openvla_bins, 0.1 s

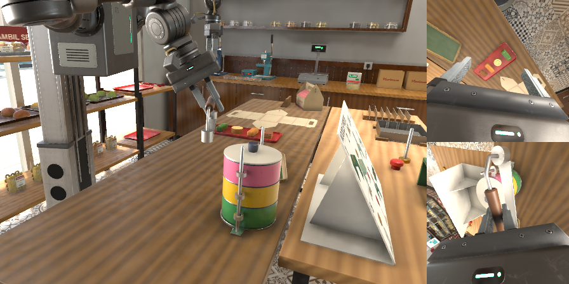R 2 -76 720, 47 85 26, -88 43 20, 19. L -8 -384 1354, -3 95 31, -21 -31 93, 110. Camera 436, 3 -95 -31

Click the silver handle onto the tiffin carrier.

145 128 129 127 142 132 0 128 128 128 128 128 128 255
